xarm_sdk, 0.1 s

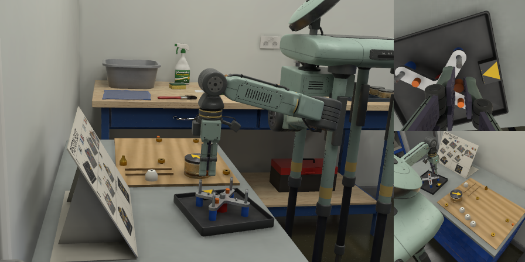R 598 388 974, 0 -1 -100, -9 -100 1, 10. Base. Camera 874 1636 1415, -18 -95 -25, -98 18 5
arm.set_servo_cartesian([598.4, 388.1, 974.2, 179.3, 0.0, -5.3])
arm.set_gripper_position(68)
base.move(0.0, 0.0, 0.0)

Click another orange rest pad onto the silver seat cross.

arm.set_servo_cartesian([593.2, 401.0, 973.2, 180.0, 0.0, -5.8])
arm.set_gripper_position(1)
base.move(0.2, 0.2, 0.0)
